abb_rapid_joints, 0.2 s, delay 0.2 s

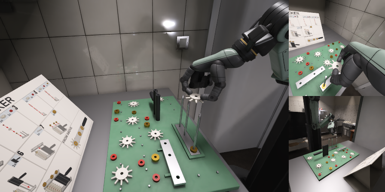R joints -30 -8 135 -35 -99 75, 477 102 213, 29 22 -93, 61 -79 1, 17, tips 23 31 129, 23 79 131, 8 54 76, -14 51 67. Torso joints 816. Base. Camera 631 481 422, 2 -89 -46, -100 0 -4
MoveAbsJ [-29.8,-7.7,135.2,-34.6,-99.0,74.6], vmax, fine, tool0;
g_MoveTo 16.5;
Set_thumb [22.5,31.0,129.4];
Set_index [23.0,79.3,131.1];
Set_middle [8.1,53.9,75.9];
Set_ring [-13.6,51.3,67.0];
Set_torso [815.6];
Set_base [0.0,0.0,0.0];

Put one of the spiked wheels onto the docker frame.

MoveAbsJ [-31.3,-7.8,133.7,-34.6,-98.5,76.0], vmax, fine, tool0;
g_MoveTo 1.4;
Set_thumb [22.4,36.7,127.0];
Set_index [24.1,72.4,128.5];
Set_middle [8.1,53.6,76.1];
Set_ring [-13.6,51.4,66.9];
Set_base [0.1,0.0,0.0];
